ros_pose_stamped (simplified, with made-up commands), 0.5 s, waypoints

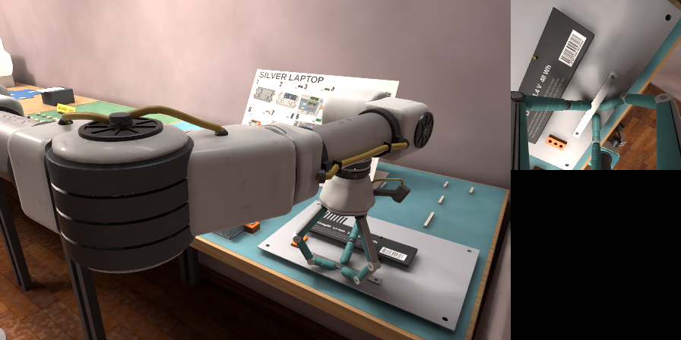R 397 -644 -6, 0 0 -100, -100 3 0, 15, tips 0 -15 167, 11 7 168, -11 7 168. Base. Camera -113 -816 418, 76 52 -39, 56 -83 -1
pose: {position: {x: 0.3972, y: -0.6438, z: -0.0064}, orientation: {x: -0.697, y: 0.717, z: -0.002, w: 0.001}}
gripper: {position: 0.0151}
thumb: {thumb_x: 0.0000, thumb_y: -0.0150, thumb_z: 0.1670}
index: {index_x: 0.0111, index_y: 0.0074, index_z: 0.1675}
middle: {middle_x: -0.0114, middle_y: 0.0074, middle_z: 0.1676}
base: {forward: 0.0000, left: 0.0000, turn_left: 0.000}

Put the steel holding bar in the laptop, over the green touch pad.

pose: {position: {x: 0.3960, y: -0.6438, z: -0.0088}, orientation: {x: -0.697, y: 0.718, z: -0.001, w: 0.000}}
gripper: {position: 0.0000}
thumb: {thumb_x: 0.0000, thumb_y: -0.0122, thumb_z: 0.1653}
index: {index_x: 0.0071, index_y: 0.0042, index_z: 0.1652}
middle: {middle_x: -0.0064, middle_y: 0.0039, middle_z: 0.1651}
base: {forward: 0.0001, left: 0.0005, turn_left: 0.000}
